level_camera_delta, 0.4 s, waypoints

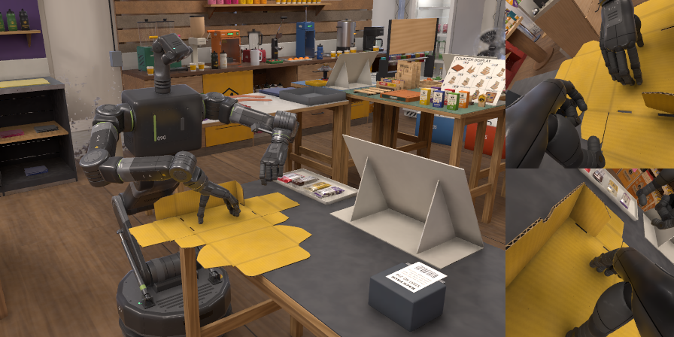R -124 628 1369, 4 100 0, 85 -3 53, 96, tips 15 -11 122, 21 104 125, 4 104 125, -13 105 122, -28 103 103. L 43 548 1437, -3 100 -7, 38 8 92, 25, tips 16 -19 107, 16 -75 108, 6 -44 73, -10 -40 65, -22 -39 59. Base. Camera 643, -1 32 95, 100 2 0

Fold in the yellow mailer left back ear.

R496518501500499504490t498505501i500501500m502495502l500501499 L522517475498522501502t500502500i500499500m500500501r500500501l500500500 B500500500
